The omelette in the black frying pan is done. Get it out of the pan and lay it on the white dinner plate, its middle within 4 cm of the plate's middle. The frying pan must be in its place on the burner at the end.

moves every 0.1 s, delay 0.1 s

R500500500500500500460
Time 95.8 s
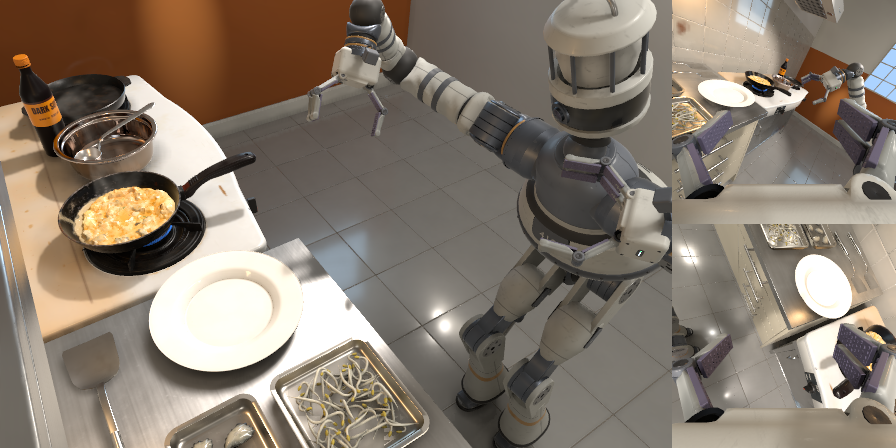C542 R503634468481573435407465488120e538639548 L576617391412507547540459582120e680645338

R495501501499504499460
R487504503498509498460
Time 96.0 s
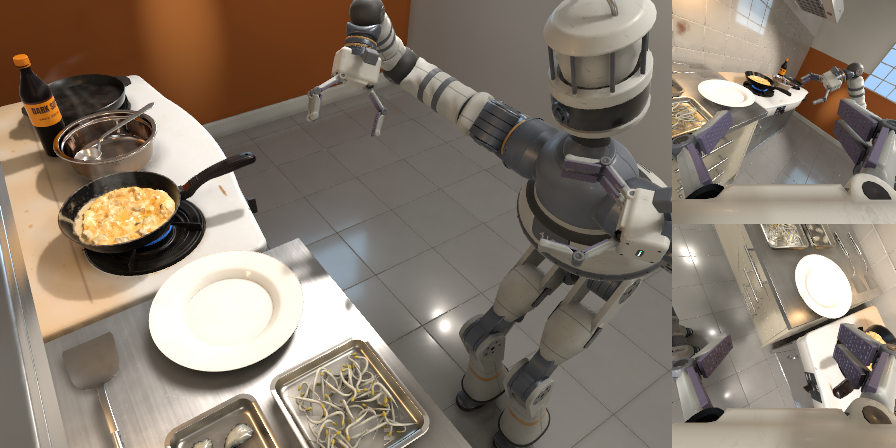C542 R503634468480573435407465490120e538639548 L576617391412507547540459582120e680645338

R474507506497517496500
R462510509495525495460
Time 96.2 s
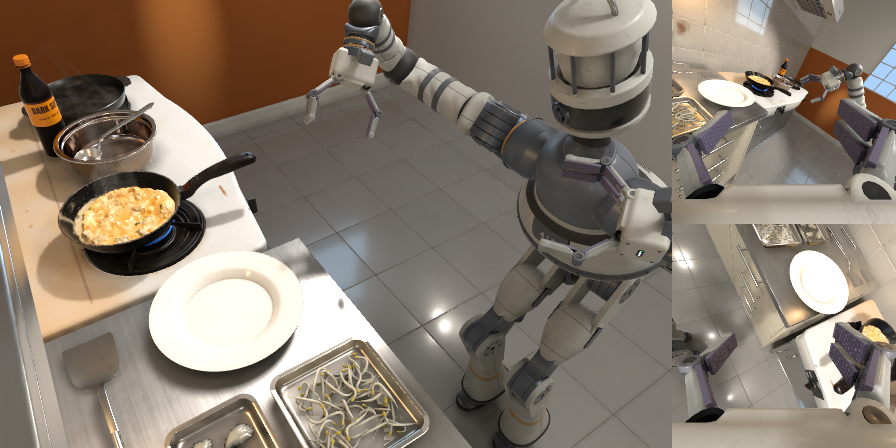C542 R498635469475572436405467500090e539639549 L576617391412507547540459582120e680645338

R453512511494532494500
R448514513493536493500
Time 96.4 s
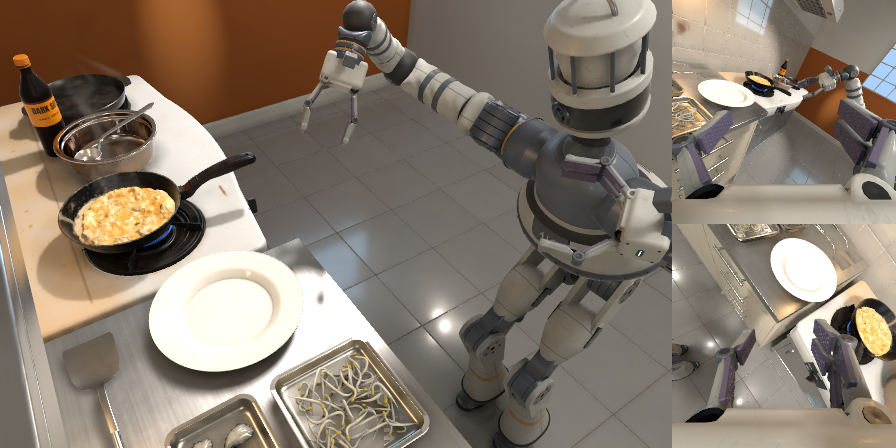C542 R489638472465571439406472521072e539640549 L576617391412507547540459582120e680645338

R446515513493538493500
R446515514493538493500
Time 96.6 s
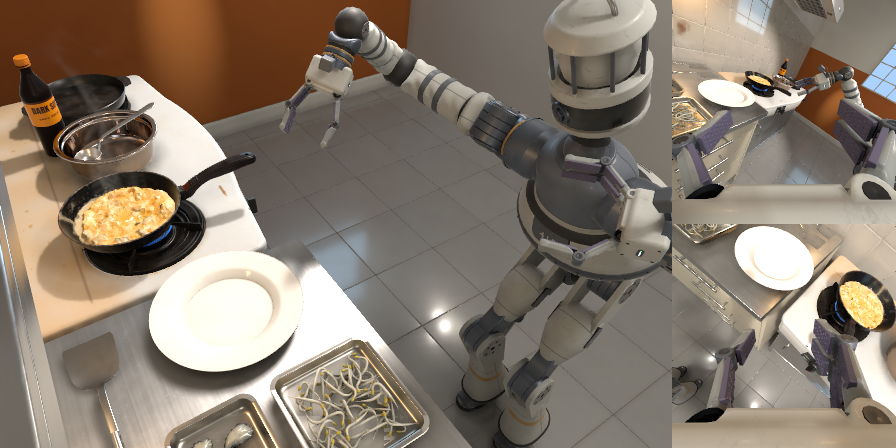C542 R478641474455571446413479545072e538640548 L576617391412507547540459582120e680645338

R446515514493538493500
R445515514493539493500
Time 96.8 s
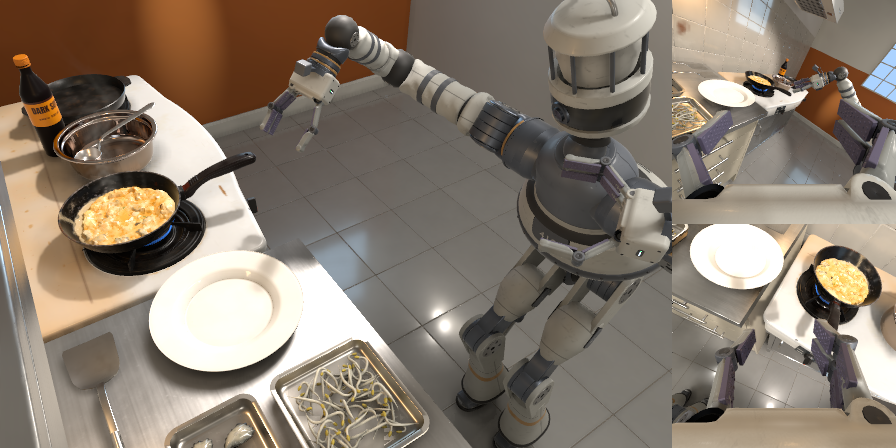C542 R468644477446571455427486566072e536639546 L576617391412507547540459582120e680645338

R448514513494537494500
R452513512494534494500
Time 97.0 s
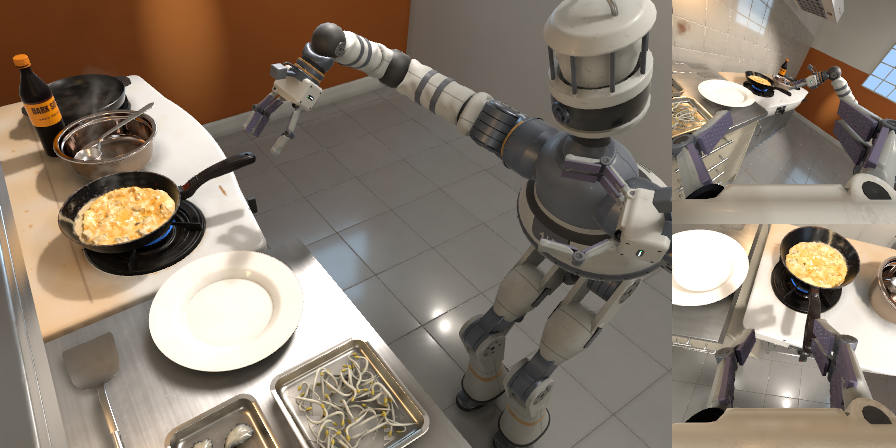C542 R457647480440573467445493583072e532638542 L576617391412507547540459582120e680645338

R462510510495528496500
R473507507497520498500
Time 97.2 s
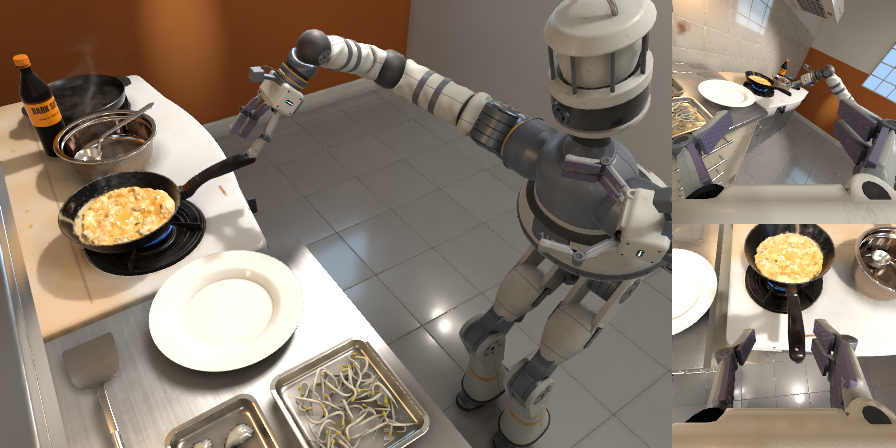C542 R449649482437574476463498593072e529636537 L576617391412507547540459582120e680645338

R485504504498512499500
R493502502499506500500
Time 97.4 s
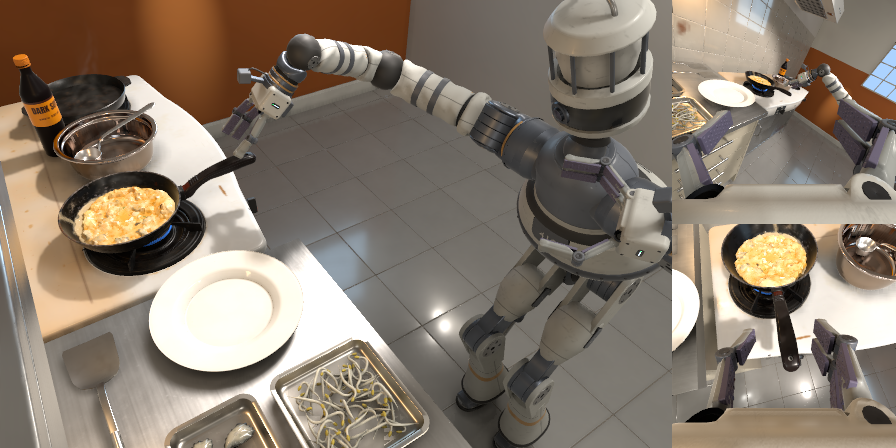C542 R446650483436575481471500596072e528635535 L576617391412507547540459582120e680645338

R497500501
hold
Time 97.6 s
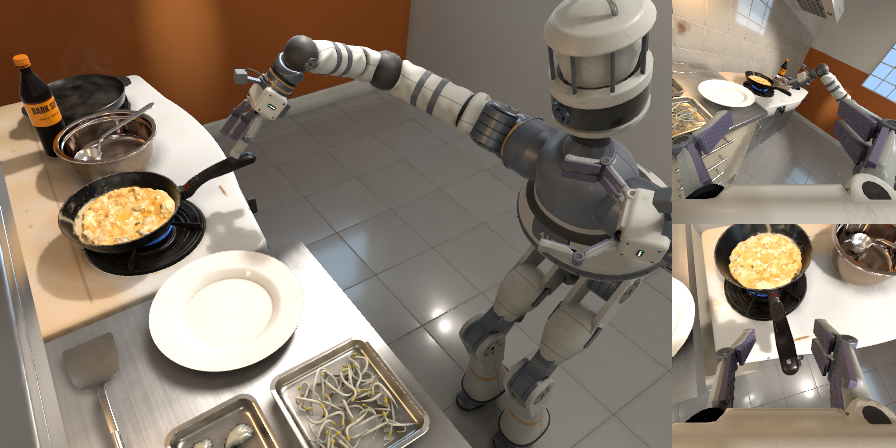C542 R445650483436574482473500596072e528635535 L576617391412507547540459582120e680645338

hold
R500501500
R498507499500500498500
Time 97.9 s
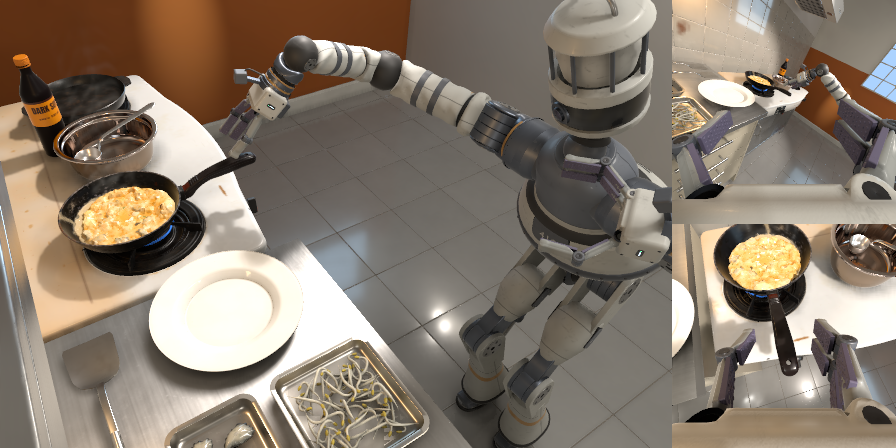C542 R445650483435574482473500596072e528635535 L576617391412507547540459582120e680645338

R495515498501500496500
R491526497501500494500
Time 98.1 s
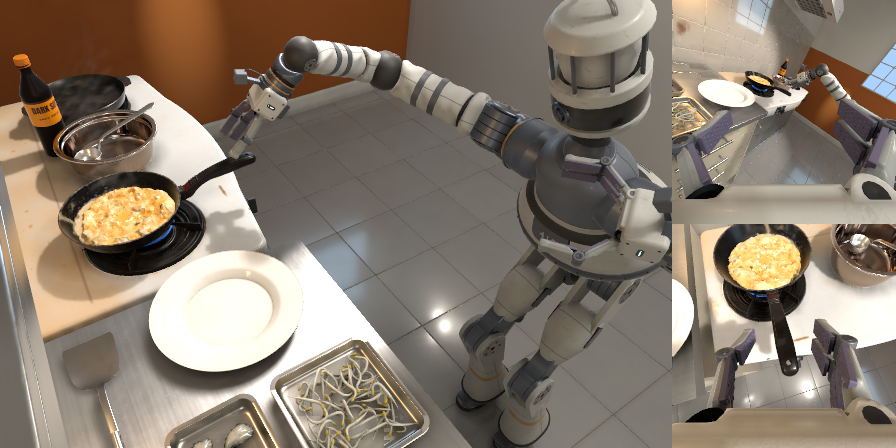C542 R444652483437575482473500596072e527635534 L576617391412507547540459582120e680645338

R489534496502500492500
R487540496502500491500
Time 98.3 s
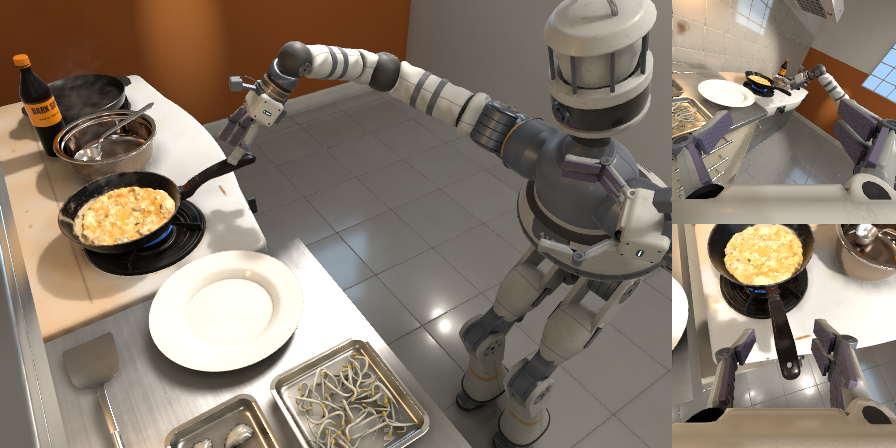C542 R442657482440578483473501596072e525636531 L576617391412507547540459582120e680645338

R487541495502500491500
R489537496502500492500
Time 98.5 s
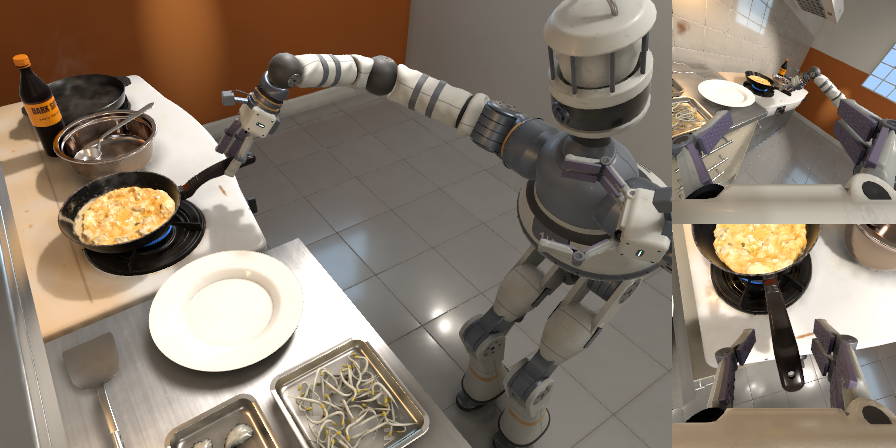C542 R440666482446582484473501596072e523637527 L576617391412507547540459582120e680645338

R490530496501500493500
R493522497501500495500
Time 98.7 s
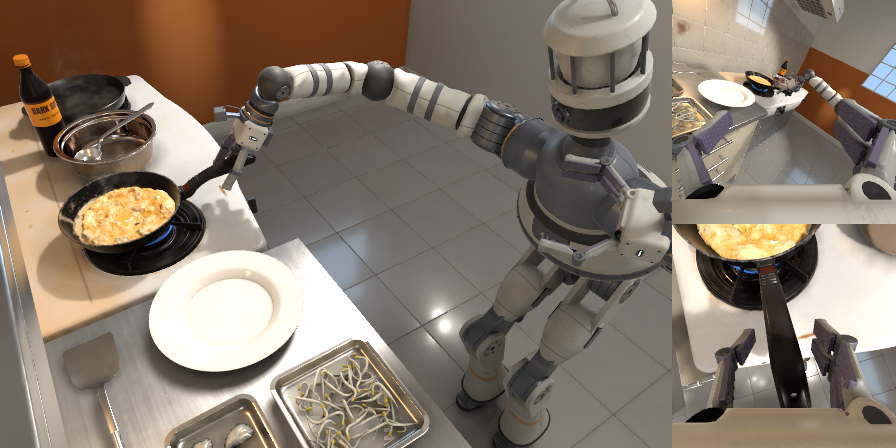C542 R437673481451586485473501596072e521638523 L576617391412507547540459582120e680645338

R495516498501500497500
hold
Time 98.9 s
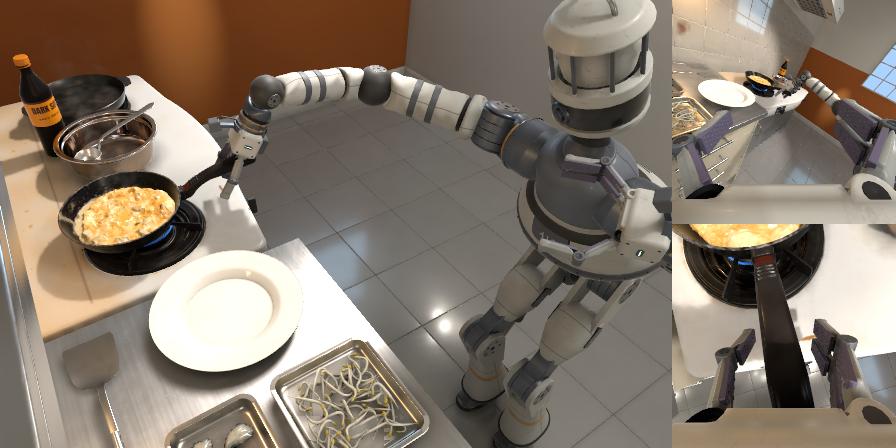C542 R436677480454587486473502596072e520639521 L576617391412507547540459582120e680645338

R499502500
R500500500500500500500
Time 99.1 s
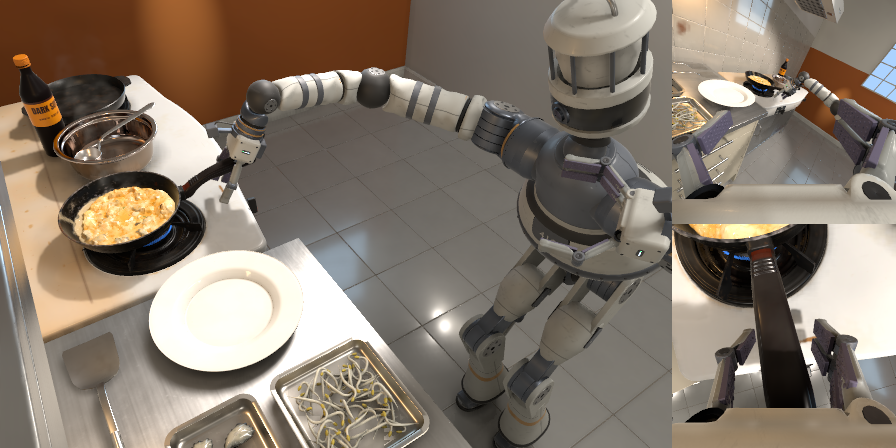C542 R436678480454588486473502596072e520639521 L576617391412507547540459582120e680645338

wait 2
R500500500500500500460
R500500500500500500460
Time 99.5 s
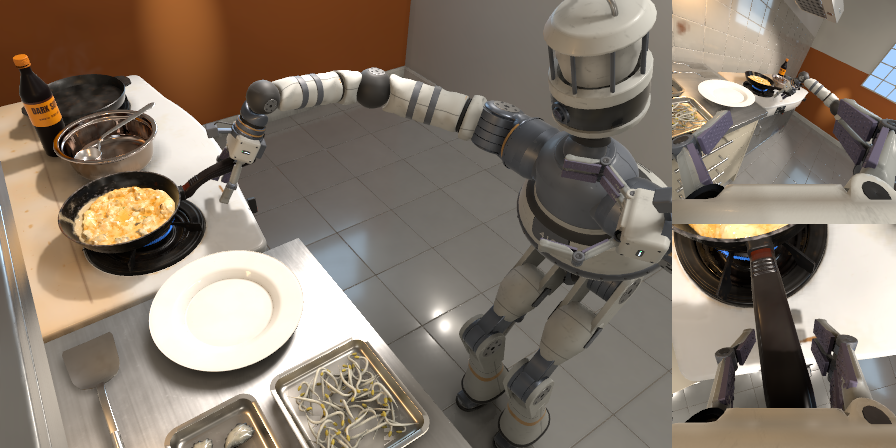C542 R436678480454588486473501596072e520639521 L576617391412507547540459582120e680645338

R500500500500500500460
R500500500500500500460
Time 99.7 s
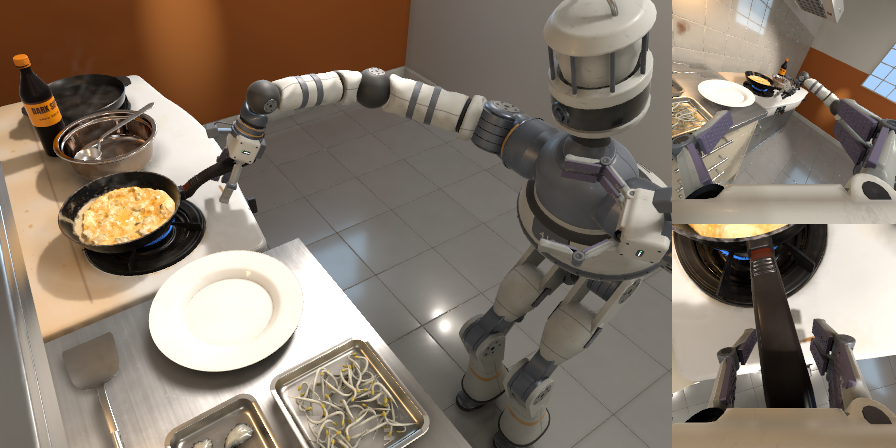C542 R436678480454588486473501596051e520639520 L576617391412507547540459582120e680645338

R500500500500500500460
R500500500500500500468
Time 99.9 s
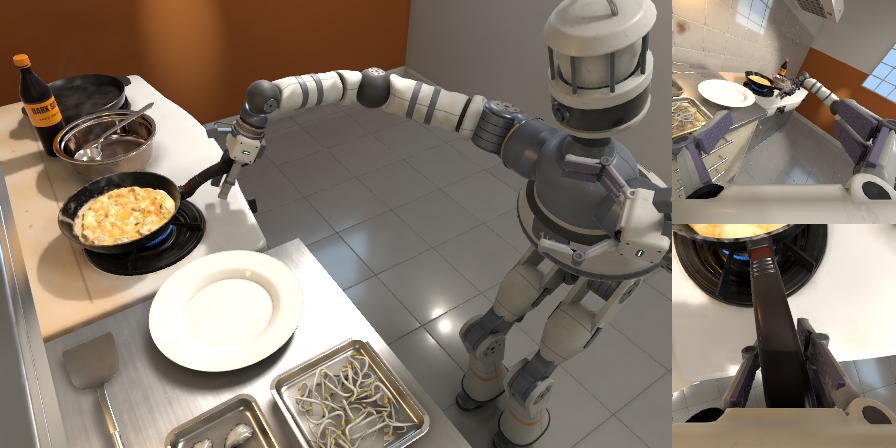C542 R436678480454588486473501596032e520639520 L576617391412507547540459582120e680645338

hold
hold
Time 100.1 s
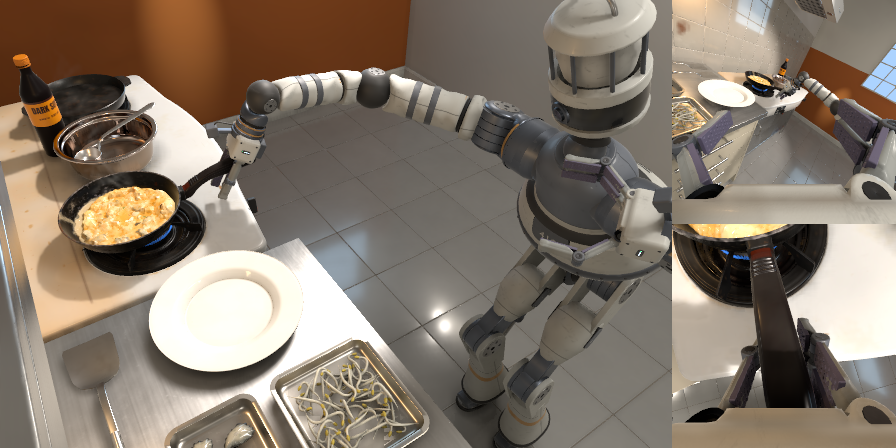C542 R436678480454588486473501596020e520639520 L576617391412507547540459582120e680645338

hold
hold
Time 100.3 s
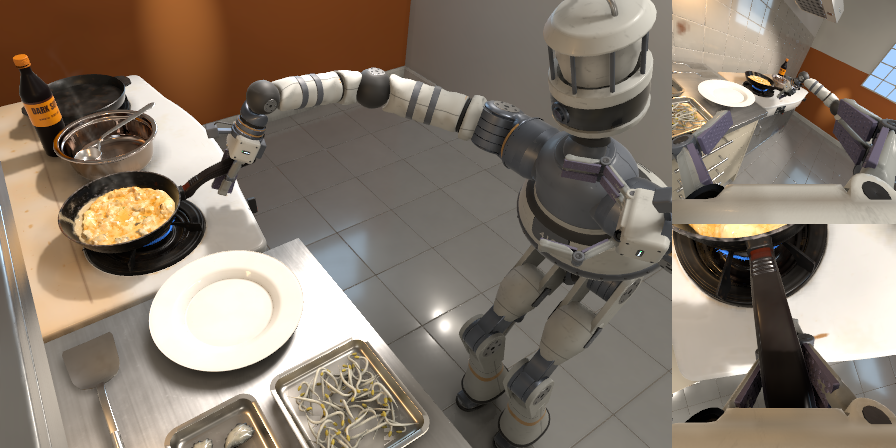C542 R436678480455588486473502596007e520639520 L576617391412507547540459582120e680645338

hold
hold
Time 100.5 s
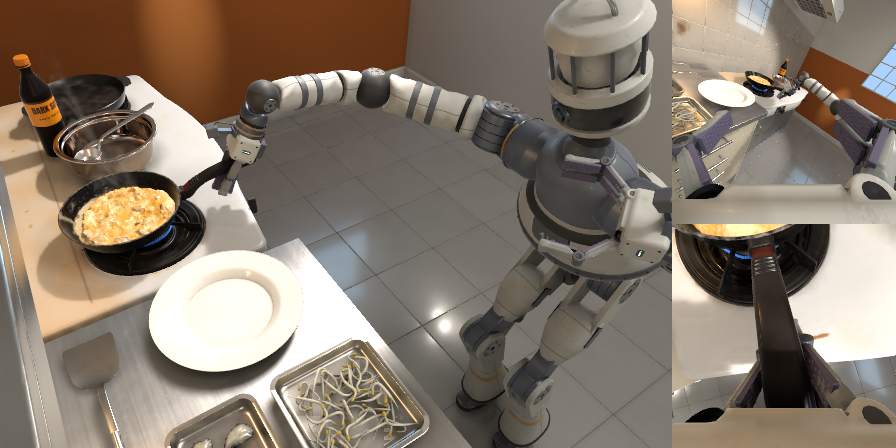C542 R436678480455588485472502596006e520639520 L576617391412507547540459582120e680645338

hold
hold
R497492501499502503500
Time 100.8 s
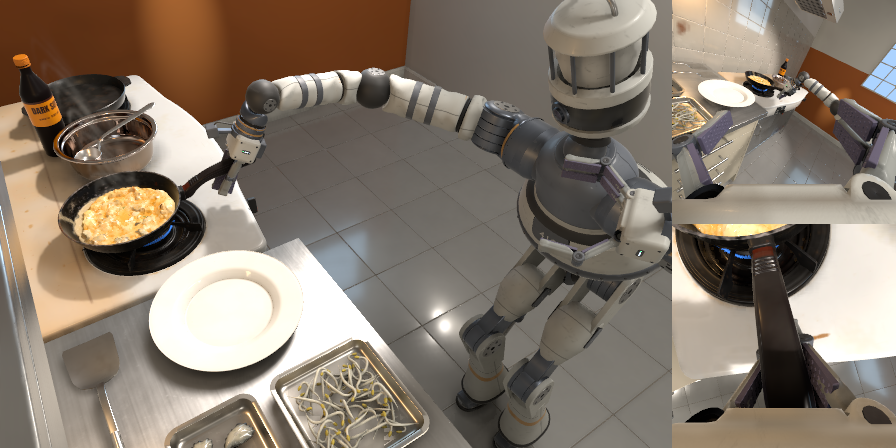C542 R436678480455588485472502596006e520639520 L576617391412507547540459582120e680645338

R496483501498502505500e501500505
R497469501498501506500
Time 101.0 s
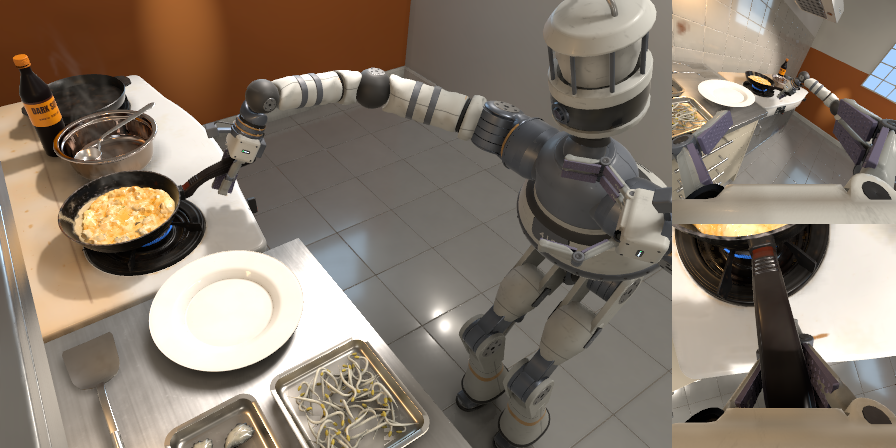C542 R436677481456589486473502596006e520639519 L576618391412507547540459582120e680645338

R499459498498499509500
R505457501501496512500
